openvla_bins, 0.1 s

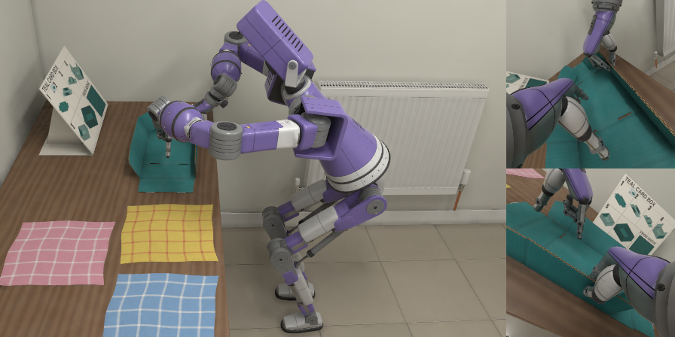R -219 -134 2034, -7 84 54, -100 -2 -9, 0, tips 15 36 124, 21 48 125, 5 48 124, -13 49 121. L -302 -80 1901, -6 84 53, 12 54 -84, 72, tips 16 13 123, 16 -105 124, 6 -43 74, -10 -40 66. Base. Camera 1051, 6 -84 -54

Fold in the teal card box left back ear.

128 128 128 128 128 128 0 128 128 128 128 128 128 128 128 128 128 128 128 122 125 116 129 117 121 191 128 128 128 128 128 128 128 128 128 128 128 128 128 128 128
